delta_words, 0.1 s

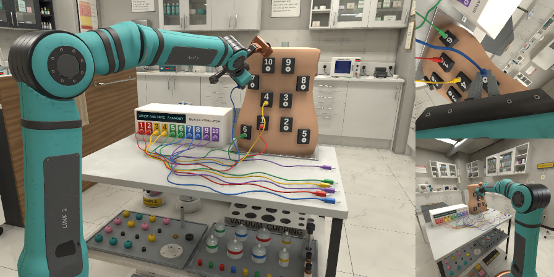R 126 129 1200, 25 52 82, -61 -57 55, 12. Camera 411, 0 27 96, 100 0 0

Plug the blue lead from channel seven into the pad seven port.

R right 3 away 3 tipaway 0 close 12
